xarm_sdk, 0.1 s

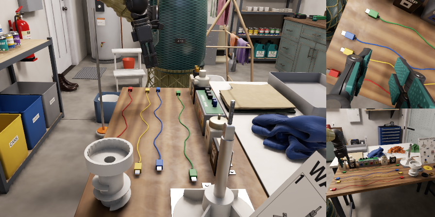R 658 -168 972, -2 23 -97, 99 11 1, 41. Base. Camera 1691 -164 1242, -90 4 -42, 4 100 2
arm.set_servo_cartesian([658.2, -167.8, 972.4, 179.5, -13.1, 96.2])
arm.set_gripper_position(310)
base.move(0.0, 0.0, 0.0)

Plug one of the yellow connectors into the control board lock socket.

arm.set_servo_cartesian([644.6, -168.6, 956.2, 179.4, -10.7, 113.3])
